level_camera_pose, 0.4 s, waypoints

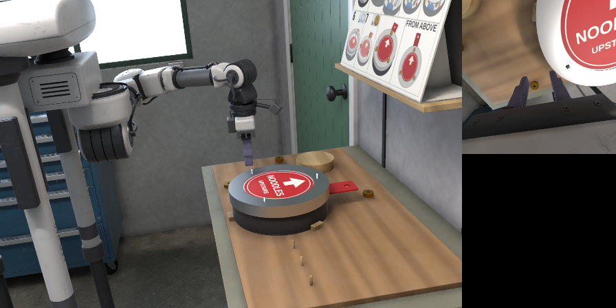R 2 456 1172, 1 100 0, -2 0 -100, 41. Base. Camera 564, -3 35 94, 100 10 0
R500614543501600500498500400041 B500500500

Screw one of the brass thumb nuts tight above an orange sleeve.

R486623550501600500499500400041
